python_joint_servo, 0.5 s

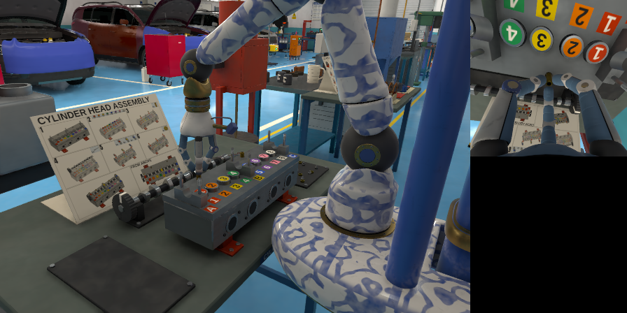R joints -11 14 4 115 -2 51 -56, 438 95 159, 0 -1 -100, 32 95 0, 13, tips 0 -13 146, 13 8 146, -13 8 146. Torso joints 510. Base. Camera -86 712 507, 52 -77 -37, -82 -57 2
arm.servo_j([-0.194, 0.246, 0.062, 2.014, -0.026, 0.883, -0.980])
arm.gripper.move(0.013)
arm.move_thumb(0.000, -0.013, 0.146)
arm.move_index(0.013, 0.008, 0.146)
arm.move_middle(-0.013, 0.008, 0.146)
torso.move(0.510)
base.move(0.000, 0.000, 0.000)

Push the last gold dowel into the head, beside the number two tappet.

arm.servo_j([-0.193, 0.221, 0.064, 1.993, -0.024, 0.929, -0.980])
arm.gripper.move(0.001)
arm.move_thumb(0.000, -0.006, 0.146)
arm.move_index(0.008, 0.004, 0.146)
arm.move_middle(-0.007, 0.005, 0.146)
